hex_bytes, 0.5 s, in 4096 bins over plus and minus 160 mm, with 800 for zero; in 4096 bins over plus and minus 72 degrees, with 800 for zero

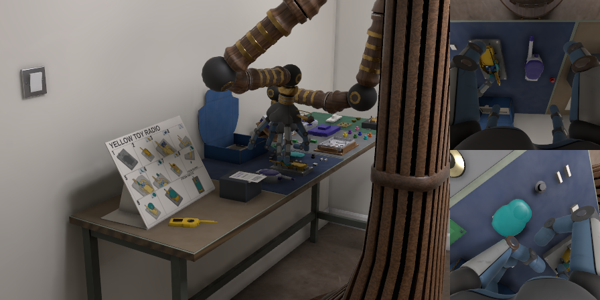R 271 771 2506, 21 97 -16, -38 -7 -92, 82, tips 0 35 122, 35 0 132, 0 136 163, -34 0 132. L 199 650 2242, -12 99 12, 18 14 -97, 195, tips 0 110 179, 110 0 179, 0 -110 179, -110 0 179. Base. Camera 783, 0 28 96, 100 1 0

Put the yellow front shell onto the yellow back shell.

7FE7FA80380080080092D8008008008008008007F88207F18008008007348537F286081273E18A8007638017568008028008A07FA8A2800803800800800
